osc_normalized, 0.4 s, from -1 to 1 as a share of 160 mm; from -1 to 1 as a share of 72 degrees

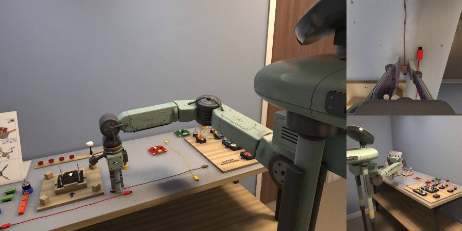R 620 433 18, 0 0 -100, -100 2 0, 19. Base. Camera -172 513 539, 88 -35 -31, -39 -92 -5

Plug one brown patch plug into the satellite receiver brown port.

[0.000, 0.000, -0.002, 0.000, 0.000, 0.000, 0.83, 0.000, 0.000, 0.000]
